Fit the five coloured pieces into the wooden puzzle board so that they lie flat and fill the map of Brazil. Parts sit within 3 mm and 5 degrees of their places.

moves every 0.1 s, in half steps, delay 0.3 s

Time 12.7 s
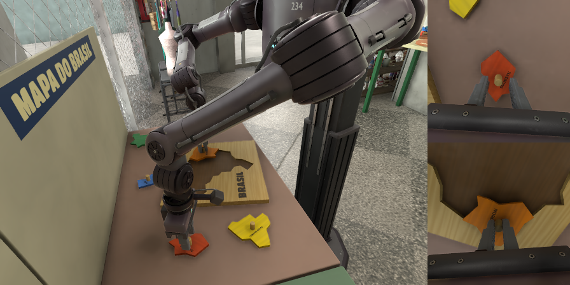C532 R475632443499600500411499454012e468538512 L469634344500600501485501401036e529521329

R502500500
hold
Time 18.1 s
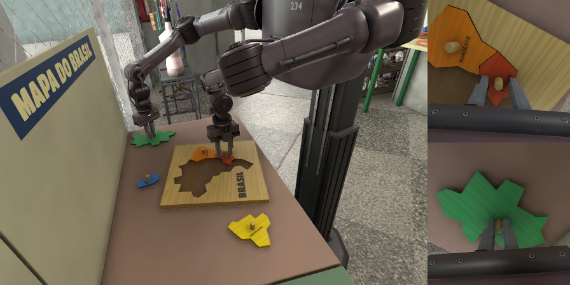C532 R413636484500600500438500422013e469532518 L496634436500600499594500533035e511535371

R523436473500516500500e502474512 L512466452
R539440451500532500500 L517470433
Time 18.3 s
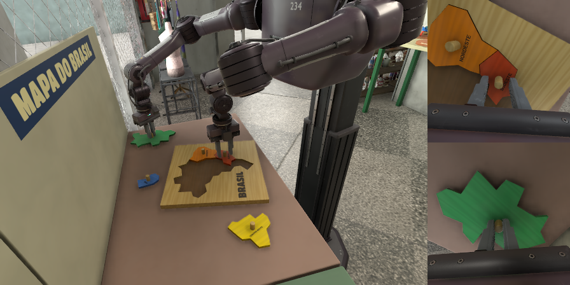C532 R413635484500600500438500422013e470532519 L496633435500600499594500533035e511534370

R555456429500546500500 L520480418
R569476408500558500500 L521490404e529476412
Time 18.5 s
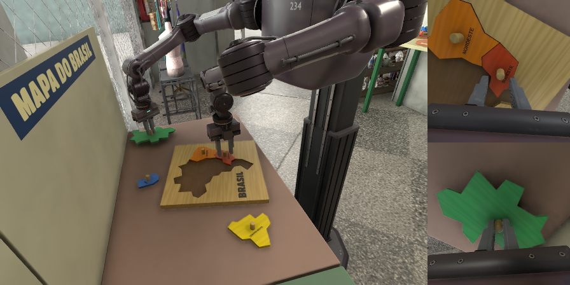C532 R414629482500600500434500425013e470530520 L496630431500600499594500533035e511533367

R578490396500568500500 L521498395
R583496391500572500500 L521500394
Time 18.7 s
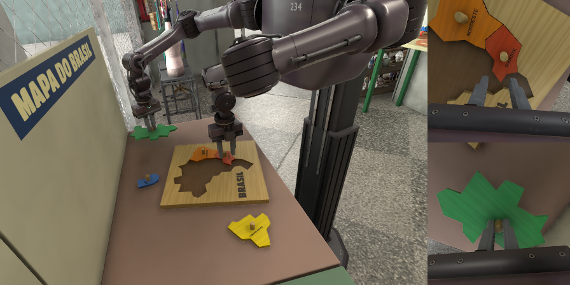C532 R419623476499600500424500435013e471527522 L498627424500600499594500533035e513531360

R585498390500574498500e472512445 L525500395
R583496389500574498500e465496430 L525498395
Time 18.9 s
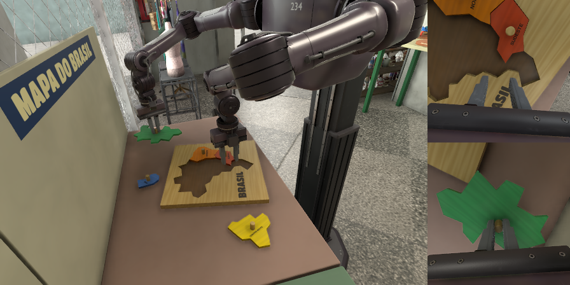C532 R426621466499600500411499454013e470528521 L500626412500600500594500533035e516528350

R583496391500574500500e465490420 L523500395
R585496390500574500500e466484407 L521498394
